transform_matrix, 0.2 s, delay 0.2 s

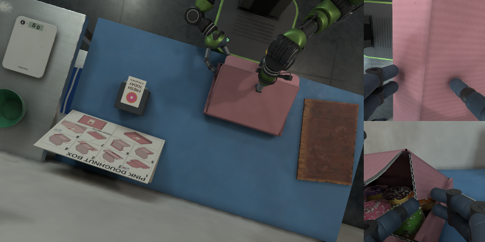R 475 -168 85, 92 40 -2, 40 -92 -2, 14, tips 0 -15 144, 12 16 146, -12 17 146. L 471 -8 153, -12 0 -99, 99 -1 -12, 65, tips 0 41 145, 12 -40 147, -12 -40 147. Base. Camera 768 -239 1377, -3 -1 -100, -29 96 0
right matrix: 0.022 0.403 0.915 0.475 -0.012 -0.915 0.403 -0.168 1.000 -0.020 -0.016 0.085; gripper: 0.014; thumb: 0.000 -0.015 0.144; index: 0.012 0.016 0.146; middle: -0.012 0.017 0.146
left matrix: 0.007 0.993 -0.115 0.471 1.000 -0.007 0.002 -0.008 0.001 -0.115 -0.993 0.153; gripper: 0.065; thumb: 0.000 0.041 0.145; index: 0.012 -0.040 0.147; middle: -0.012 -0.040 0.147
base: 0.000 0.000 0.000

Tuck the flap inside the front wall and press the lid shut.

right matrix: 0.243 0.404 0.882 0.486 0.020 -0.911 0.412 -0.213 0.970 -0.083 -0.230 0.103; gripper: 0.033; thumb: 0.000 -0.026 0.145; index: 0.012 0.025 0.146; middle: -0.012 0.024 0.146
left matrix: 0.007 0.993 -0.114 0.471 1.000 -0.007 0.001 -0.008 0.000 -0.114 -0.993 0.153; index: 0.012 -0.041 0.147; middle: -0.012 -0.041 0.147
